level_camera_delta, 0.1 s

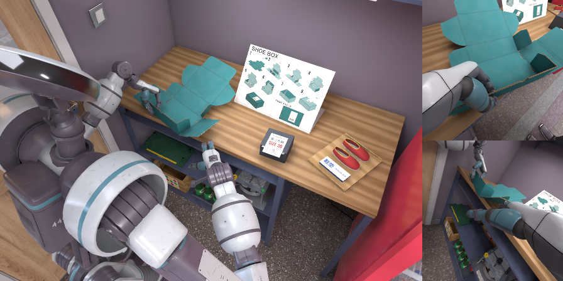R -61 1065 726, -3 97 24, -14 -24 96, 80, tips 107 71 121, 33 168 127, 6 175 136. L -355 1062 1095, 5 84 -54, -76 -32 -57, 0, tips 24 -48 151, 29 -67 152, 6 -70 152. Base. Camera 1953, -4 77 64, 100 6 0

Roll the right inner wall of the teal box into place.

R500501501500500500539t416390514i497492503m500486496 L499509498499500501500t501478491i500511495m500503499 B500500500
